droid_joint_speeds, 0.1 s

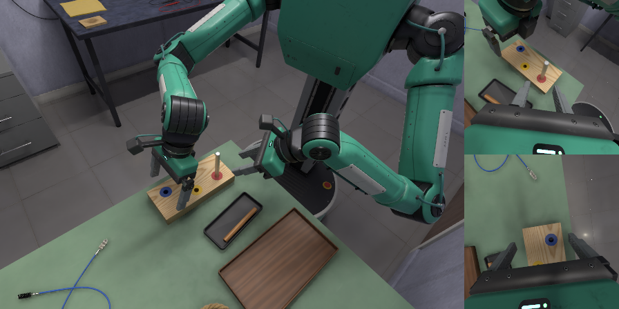R joints 64 15 -60 82 -136 97 62, 710 -55 77, 32 -4 -95, -16 -99 -1, 110. L joints 38 28 -36 118 -119 80 -10, 554 45 120, 28 -65 -70, -92 -39 0, 48. Torso joints 584. Camera 890 259 617, -52 -38 -76, -65 76 7

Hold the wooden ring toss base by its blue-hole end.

[-0.01, -0.01, -0.01, -0.02, -0.01, -0.01, 0.00, 0.00, 0.00, 0.00, 0.00, 0.00, 0.00, 0.00, 0.00, 0.56, 0.000]
